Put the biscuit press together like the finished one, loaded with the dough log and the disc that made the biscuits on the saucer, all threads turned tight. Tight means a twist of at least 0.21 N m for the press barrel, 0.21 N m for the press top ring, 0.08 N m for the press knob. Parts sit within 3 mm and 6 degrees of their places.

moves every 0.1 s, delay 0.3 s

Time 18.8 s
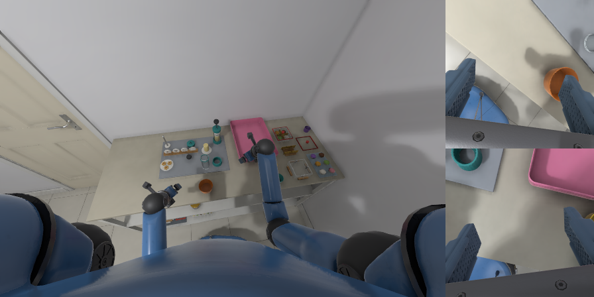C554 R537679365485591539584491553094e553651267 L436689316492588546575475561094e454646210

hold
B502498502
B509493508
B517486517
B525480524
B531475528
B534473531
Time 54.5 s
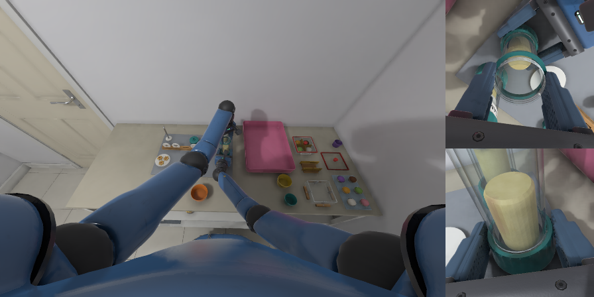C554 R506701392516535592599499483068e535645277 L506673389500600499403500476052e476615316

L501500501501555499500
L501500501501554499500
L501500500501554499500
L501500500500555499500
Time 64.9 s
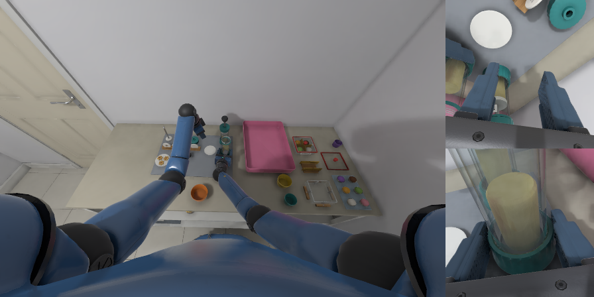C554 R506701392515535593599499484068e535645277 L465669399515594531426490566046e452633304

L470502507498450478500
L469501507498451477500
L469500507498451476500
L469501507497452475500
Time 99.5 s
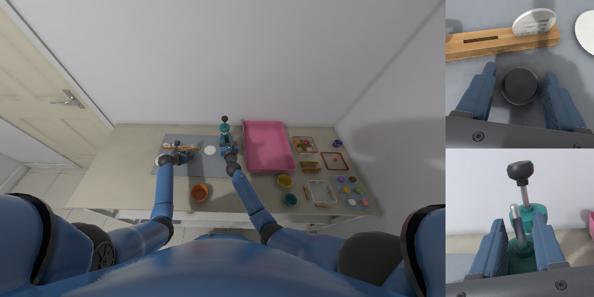C554 R505663393485504599599500515012e547652262 L447702384527570566592500461051e444652267

R500500500 L500500500500500500460
L500500499500500500460
hold
hold
L500499500500500500460
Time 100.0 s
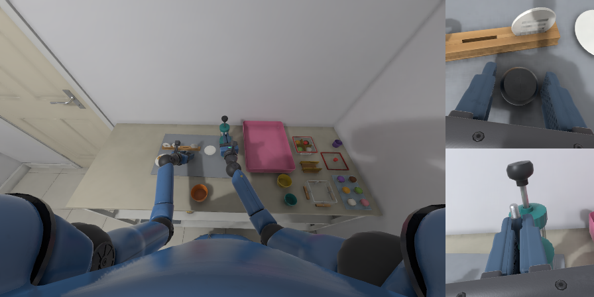C554 R505663393485504599599500515009e547652262 L447702384527570566592500462051e444652267

hold
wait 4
L500494500
L500486500
L504475500500502500500
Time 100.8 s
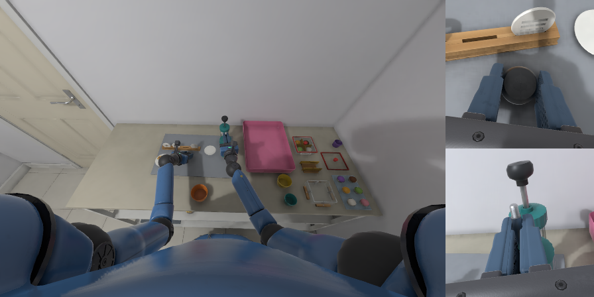C554 R505663393485504599599500515009e547652262 L447702384527570566592500462037e444652267

L510466500500505500500
L524461501499512501500
L538459501499518501500
L545458501499522500500
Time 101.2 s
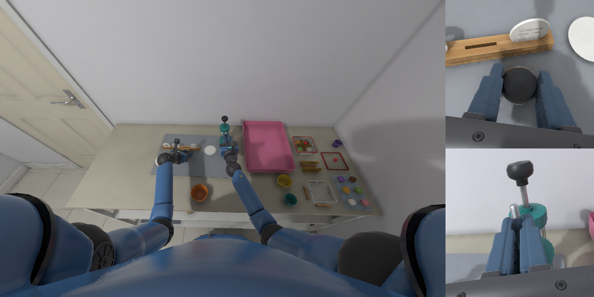C554 R505663393485504599599500515009e547652262 L449692384529570565591501458037e445652267

L548458501499523500500
L549458501500523500500
L548458500500524499500
L547458499500523499500
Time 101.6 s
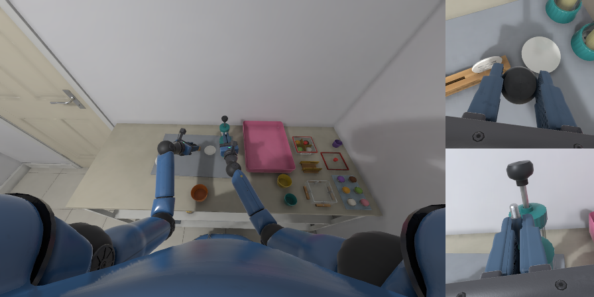C554 R505663393485504599599500515009e547652262 L465676384544571554577501436037e446649276

L545459499500522499500
L539464500500519499500
L532470500500515499500
L522480500500510499500
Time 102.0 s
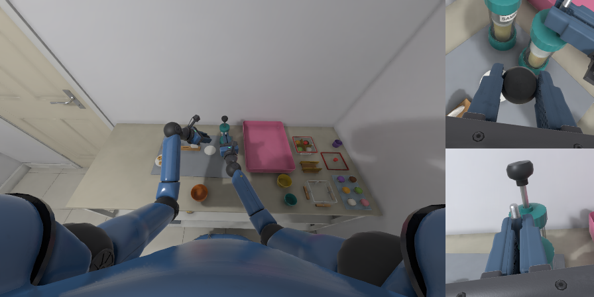C554 R505663393485504599599500515009e547652262 L488655384562571533547501412037e449643290

L512488500501507499500
L505494500
L501498500
hold
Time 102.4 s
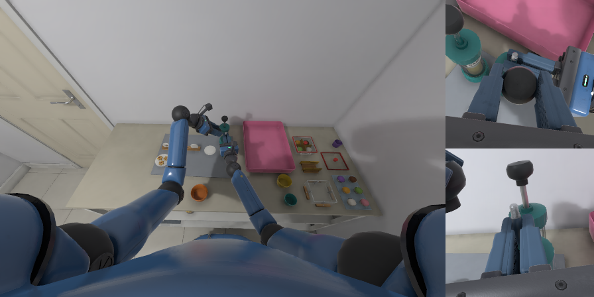C554 R505663393485504599599500515009e547652262 L498646384567571523532501405037e452638299

hold
L505501503
L511502507
L516503512499500500500
